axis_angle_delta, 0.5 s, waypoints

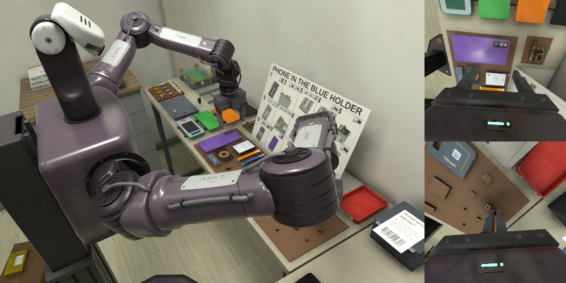R 511 -250 44, 0 -1 -100, 71 -70 1, 5. L 527 221 97, 0 0 -100, 100 0 0, 81. Base. Camera 75 -651 723, 31 75 -58, 88 -45 -11

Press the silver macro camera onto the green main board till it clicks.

right position: 3.1 19.3 0.6; rotation: 0.86 -0.48 0.17 0.4; gripper: 0.6
left position: 0.1 0.1 -0.1; rotation: -0.88 0.47 -0.01 0.1
base: 0.0 0.0 0.0
